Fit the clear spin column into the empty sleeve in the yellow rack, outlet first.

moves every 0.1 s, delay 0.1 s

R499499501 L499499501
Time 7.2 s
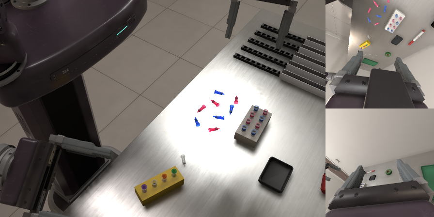C550 R477608306598507480479535409094e419537328 L546609389485590459595503470094e511506429

R499501501 L499502501
R499508501e500509500 L499508501e500508500
R500516500e500517500 L499515501e499517500
R500522500e500522500 L500521500e500522500
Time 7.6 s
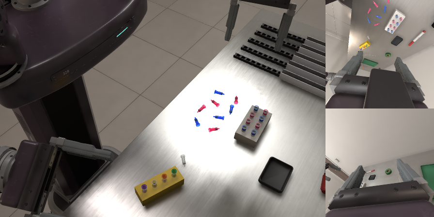C550 R477611306598507480479535409094e419538327 L546612389485590459595503470094e511507429

R499526501e500526497 L500526500e504524499
R499524501e500524498 L499524501e502523499
R499520501e500521500 L499521501e500521500
R499519501e500520500 L499520501e500521500
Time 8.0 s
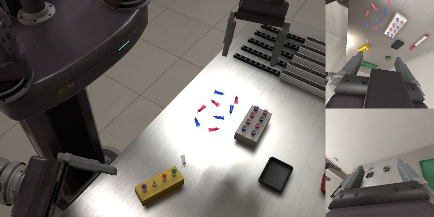C550 R477622306598507480479535409094e419549327 L546622389485590459595503470094e512517429

R499519501e500521500 L499520501e500521500
R500520501e500521501 L500520501e500521500
R500519501e500520501 L500518501e499520501
R499514500e500515503 L499513501e496518502
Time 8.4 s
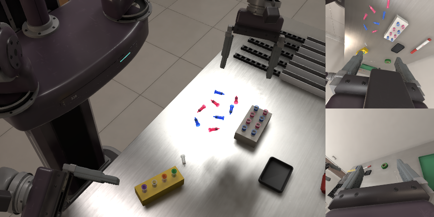C550 R477630306598507480479535409094e419558327 L546630389485590459595503470094e512526429

Re500507503 L499506501e496510501
R499500501
hold
hold
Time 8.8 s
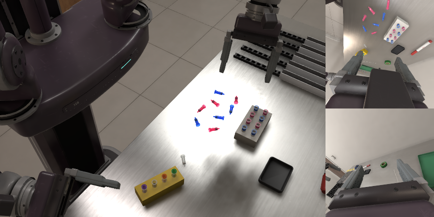C550 R477633306598507480479535409094e419561328 L546634389485590459596503470094e511531429

hold
L488504495499498500488
L475509489498495499475
L466513484496492499500
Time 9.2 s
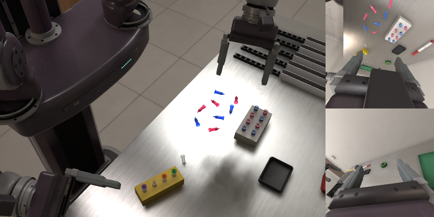C550 R477633306598507480479535409094e419561328 L543635387486590458596502473080e510530429

L461516482495490499488
L459520480494488499500
L458523478493486500487
L460527478492485500500
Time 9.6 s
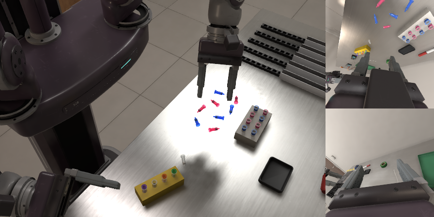C550 R477633306598507480479535409094e419561328 L527643378494586450599500488045e505530425

L464530478492486500490
L470534479493488500500
L478536481494490500500
L488534485495493500500
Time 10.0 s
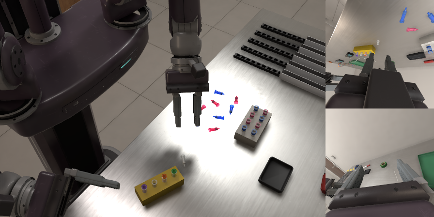C550 R477633306598507480479535409094e419561328 L512657368505581441600500508034e500541416

L495529489497496500500
L498517494
hold
hold
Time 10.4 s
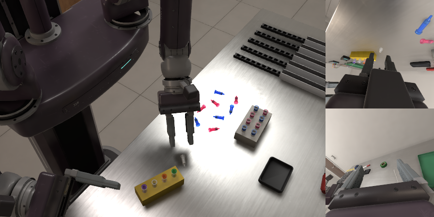C550 R477633306598507480479535409094e419561328 L510668364508579439599500513034e500553408

L500499501
hold
hold
L501504497499499499497
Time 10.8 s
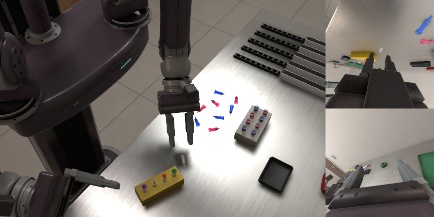C550 R477633306598507480479535409094e419561328 L510667364508579439599500513034e500553407

L502509494
L503512492
L503512491499500500496
L502512492
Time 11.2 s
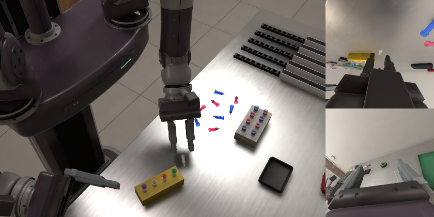C550 R477633306598507480479535409094e419561328 L511672361509578438599500514027e501557405

L501511495
L500506499
L500501501
hold
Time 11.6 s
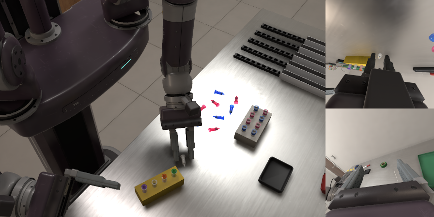C550 R477633306598507480479535409094e419561328 L511675359509578438599500514027e502562402

L500499501500500500473
hold
hold
hold
hold
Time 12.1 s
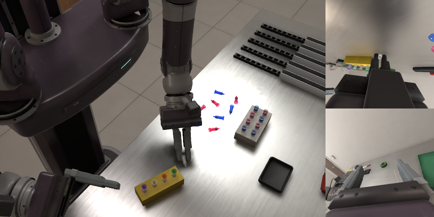C550 R477633306598507480479535409094e419561328 L511675359509578438599500514011e502561402

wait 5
L499487501
L498476500500501499500
L496472497502506496500
L495474495504511492500
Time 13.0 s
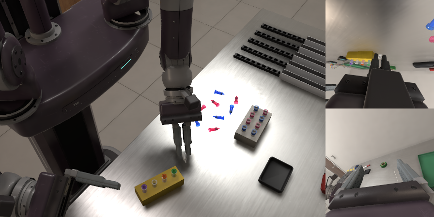C550 R477633306598507480479535409094e419561328 L511669359509578438599498512011e500557404

L494476493505516489500
L492479492506521487500
L491481492507524486500
L491483492508526485500
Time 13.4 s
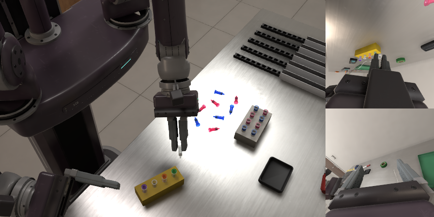C550 R477633306598507480479535409094e419562328 L508659355507582443597481485011e494547408

L490485492507527484500
L489486491506529483500
L489489491506530482500
L490490491505531481500
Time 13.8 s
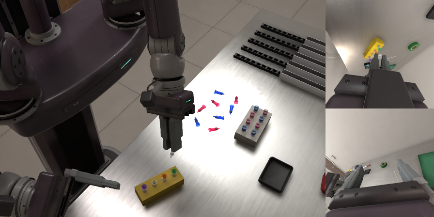C550 R477633306598507480479535409094e419561328 L504654352506585448579464450011e488542411

L490492492504531481500
L491494493504531480500
L491496493504531479500
L492497494503530479500
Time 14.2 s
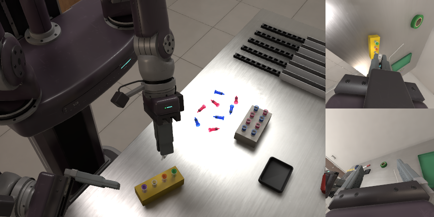C550 R477633306598507480479535409094e419561328 L499650348509587452528451417011e484542414

L494498495502524482500
L496499497501518486500
L497499497501516487500
L497500497501518485500
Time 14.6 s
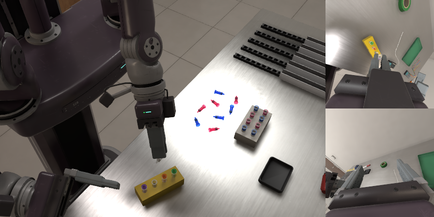C550 R477633306598507480479535409094e419561328 L496650345515586450486452413011e480547418

L496501495501522481500
L496502494501524478500
L496502495501524477500
L497503495501522477500
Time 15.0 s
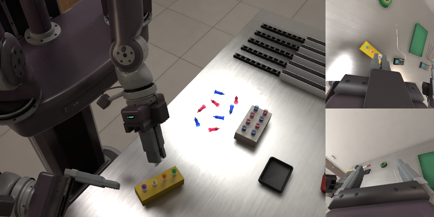C550 R477633306598507480479535409094e419561328 L495650343522582448451462421011e478548417

L498504496502521478500
L498505496503519479500
L499506496503516480500
L499508497502513483500
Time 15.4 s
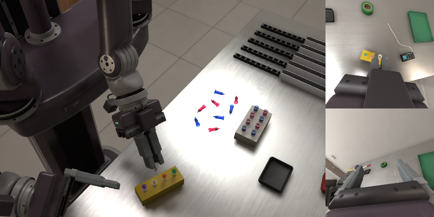C550 R477633306598507480479535409094e419561328 L494653340532575442418490443011e475552414

L499512498501510487500
L499512499501507492500
L500506500
hold
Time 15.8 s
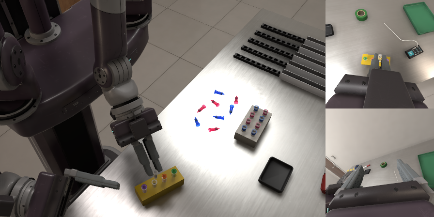C550 R477633306598507480479535409094e419561328 L493657339536570439411506454011e474557410

hold
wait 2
L499501502
L499503502
L499504502e500502496
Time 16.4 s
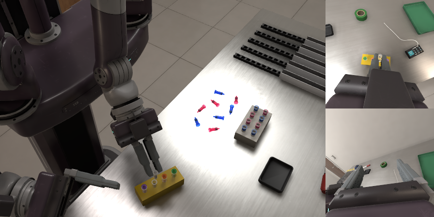C550 R477633306598507480479535409094e419561328 L493658339536570439411506454011e474557410

L498505502500501501500e500501494
L499505502e500502494
L500505501
L500505501
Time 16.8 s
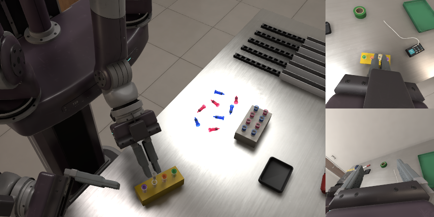C550 R477633306598507480479535409094e419561327 L493660340535571439411505455011e474558408

L500506501
L500507501
L500508501
L500508501
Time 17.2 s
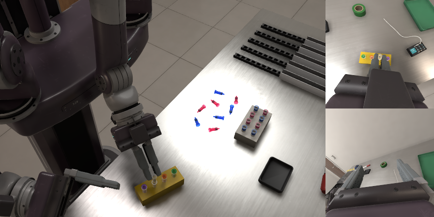C550 R477633306598507480479535409094e419561327 L493663340535571439411505455011e474560406

L500508501
L500507502
L500504501
L500502501
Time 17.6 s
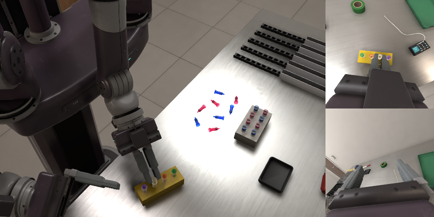C550 R477633306598507480479535409094e419561327 L493667340535571439411505455011e474563405

hold
hold
hold
hold
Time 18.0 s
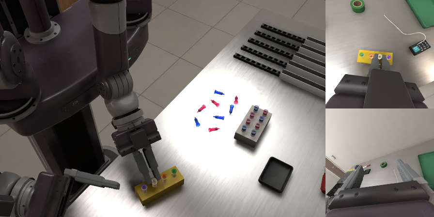C550 R477633306598507480479535409094e419561327 L493667340535571438411505455011e473563404

L501500501500500500510
L501500501500500500504
L500498502
L498490505
L496481508
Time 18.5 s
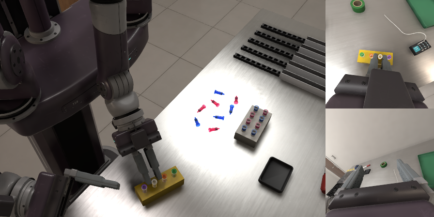C550 R477633306598507480479535409094e419561327 L493667340535571439411505455015e474563405

L494473511
L493469514
L492467516
L494474512
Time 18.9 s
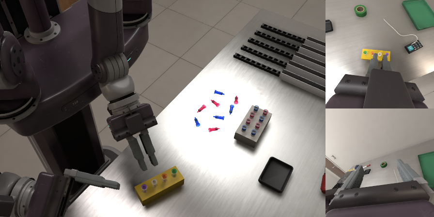C550 R477633306598507480479535409094e419561327 L490657344535571438411505455015e472554411

L497487506
L500497501
hold
hold
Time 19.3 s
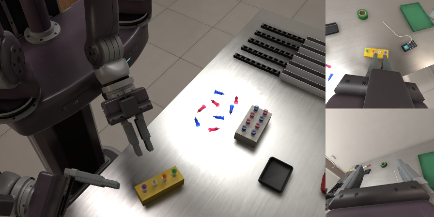C550 R477633306598507480479535409094e419561327 L488650347535571438411505455015e472548416

L507487502500500500540
L513475503500500500540
L516470504500499500540
L516473503500499500526
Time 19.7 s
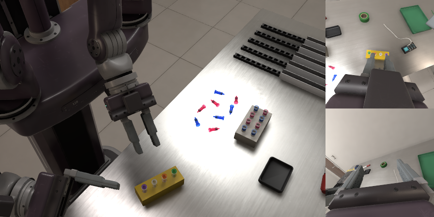C550 R477633306598507480479535409094e419561327 L490646347535571438411505455029e473544419

L510483502
L504494501
L501499501
hold
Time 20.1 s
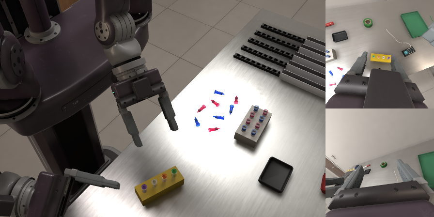C550 R477633306598507480479535409094e419561327 L495638348535571439411505455070e475539422

hold
hold
hold
hold
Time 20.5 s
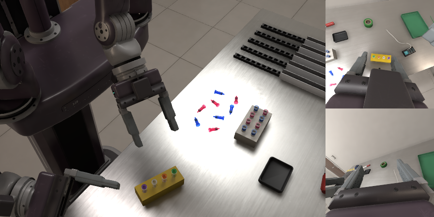C550 R477633306598507480479535409094e419561327 L495638348535571439411505454070e475539422

hold
hold
hold
hold
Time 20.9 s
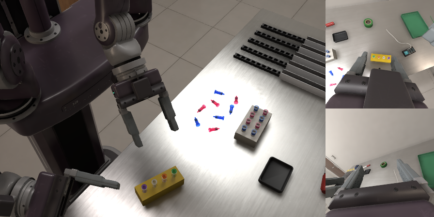C550 R477633306598507480479535409094e419561327 L495638348535571439411505454070e475539422

done
